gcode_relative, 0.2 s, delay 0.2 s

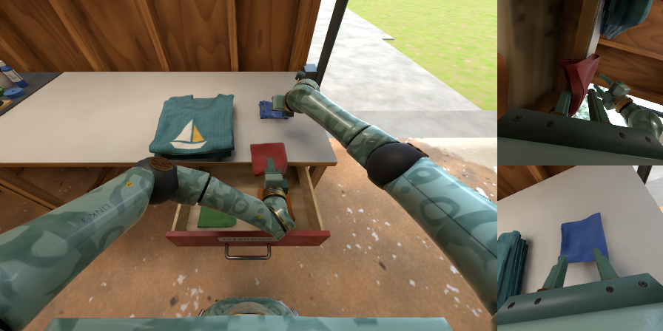R 790 -125 886, 73 15 -66, 9 -99 -13, 49. L 540 -72 828, 98 -1 -19, 19 2 98, 30. Base. Head 0 52. Camera 171 0 1296, 62 0 -78, 0 -100 0

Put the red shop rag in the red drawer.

T2 G91 G1 X-0.7 Y0.0 Z-1.5 A0.0 B-0.5 C0.0 S25.6
